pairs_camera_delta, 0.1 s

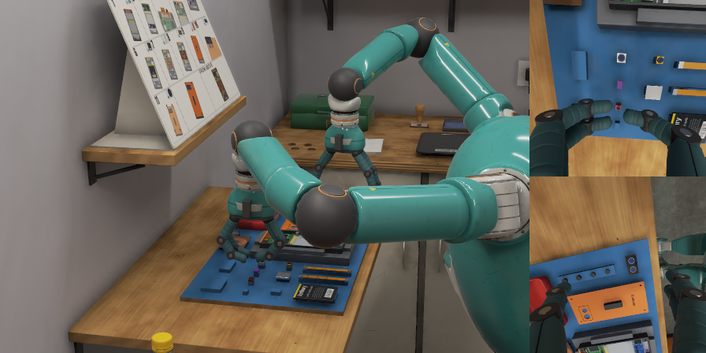R 175 27 1944, 2 95 31, 91 10 -39, 126, tips 0 -75 146, 12 74 147, -12 74 147. L -24 157 1644, -1 95 32, 97 8 -23, 12, tips 0 15 129, 12 -14 131, -12 -14 131. Base. Camera 1602, -2 -95 -30

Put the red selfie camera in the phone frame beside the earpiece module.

R: position x=+0 y=+0 z=+0 thumb thumb_x=+0 thumb_y=+0 thumb_z=+0 index index_x=+0 index_y=+0 index_z=+0 middle middle_x=+0 middle_y=+0 middle_z=+0 | L: position x=-3 y=+20 z=-10 rotation rx=-0.8 ry=+0.5 rz=-1.2 grip=+1 thumb thumb_x=+0 thumb_y=+0 thumb_z=+0 index index_x=+0 index_y=+0 index_z=+0 middle middle_x=+0 middle_y=+0 middle_z=+0 | base forward=+0 left=+0 turn_left=+0.0
